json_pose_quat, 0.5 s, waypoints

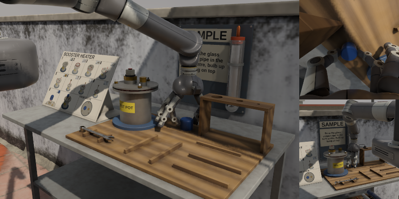R 739 38 48, 0 0 -100, -83 55 0, 44, tips 0 -35 176, 30 106 170, 0 32 178, -30 106 171. Base. Camera -30 -565 385, 67 70 -26, 72 -69 0
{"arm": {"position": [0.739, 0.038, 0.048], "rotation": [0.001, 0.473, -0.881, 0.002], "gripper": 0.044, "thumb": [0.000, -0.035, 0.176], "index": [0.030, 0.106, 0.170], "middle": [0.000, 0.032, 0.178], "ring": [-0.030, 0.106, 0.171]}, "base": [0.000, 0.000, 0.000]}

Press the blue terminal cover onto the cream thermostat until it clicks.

{"arm": {"position": [0.683, 0.041, 0.101], "rotation": [-0.001, 0.513, -0.858, 0.002], "gripper": 0.029, "thumb": [0.000, -0.024, 0.173], "index": [0.030, 0.094, 0.176], "middle": [0.000, 0.014, 0.173], "ring": [-0.030, 0.095, 0.177]}}
